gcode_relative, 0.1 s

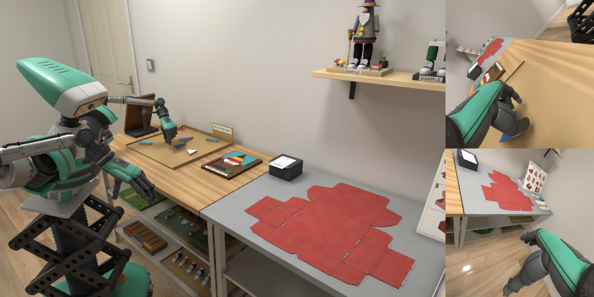R 404 -290 226, 0 0 -100, 100 0 0, 96, tips 15 -12 123, 21 106 124, 4 106 125, -13 107 122, -28 104 102. L 293 550 67, 2 -2 -100, -58 82 -3, 21, tips 15 -22 124, 15 -72 125, 6 -44 74, -10 -40 66, -21 -39 60. Base. Camera 752 -1092 725, -8 92 -39, 100 8 -3

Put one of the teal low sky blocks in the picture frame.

T2 G91 G1 X-23.6 Y13.8 Z-1.2 A0.2 B0.0 C-6.3 S21.1
